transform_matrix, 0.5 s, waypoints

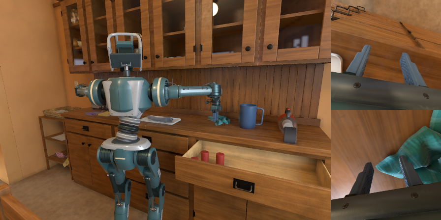R 425 -559 226, -1 1 -100, 94 -35 -1, 48. L 403 246 297, 0 0 -100, 25 97 0, 56. Base. Camera -1034 -477 599, 96 21 -20, 21 -98 -3
right matrix: 0.352 0.936 -0.006 0.425 0.936 -0.352 0.015 -0.559 0.011 -0.011 -1.000 0.226; gripper: 0.048
left matrix: -0.968 0.251 0.002 0.403 0.251 0.968 0.002 0.246 -0.001 0.002 -1.000 0.297; gripper: 0.056
base: 0.000 0.000 0.000

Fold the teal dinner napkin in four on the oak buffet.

right matrix: -0.026 1.000 0.002 0.428 1.000 0.026 0.001 -0.563 0.001 0.002 -1.000 0.215
left matrix: -0.968 0.251 0.002 0.403 0.251 0.968 0.001 0.246 -0.001 0.002 -1.000 0.297
